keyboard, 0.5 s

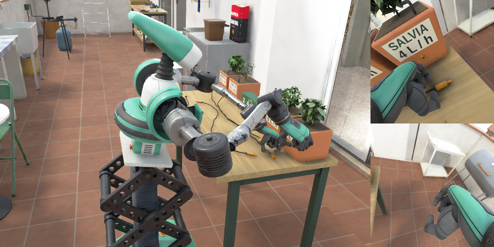R 397 566 1025, 7 98 20, 94 0 -35, 12, tips 17 28 106, 17 66 108, 7 44 74, -10 40 66, -21 39 59. L 403 746 1306, 5 98 -21, -97 -1 -25, 12, tips 17 -28 107, 18 -66 108, 6 -44 74, -10 -40 67, -22 -39 60. Base. Camera 758, 1 42 91, 100 -1 0

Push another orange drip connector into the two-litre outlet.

L> d1 f12
